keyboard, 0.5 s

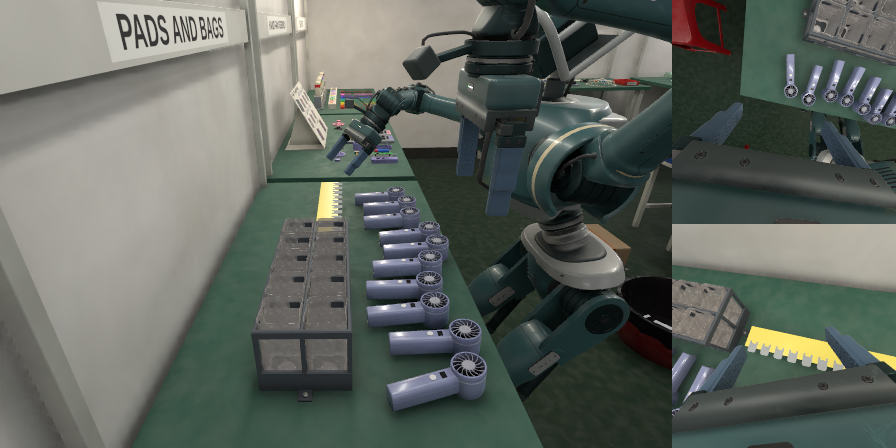R 3 341 1048, -66 71 -24, -40 -5 92, 110. L 163 170 436, 0 100 0, 1 0 100, 110. Base. Camera 1351, -1 45 89, 100 2 0

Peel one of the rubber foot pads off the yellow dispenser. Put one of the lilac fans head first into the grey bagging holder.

R> d67 f51 w51 i1 e18 l19
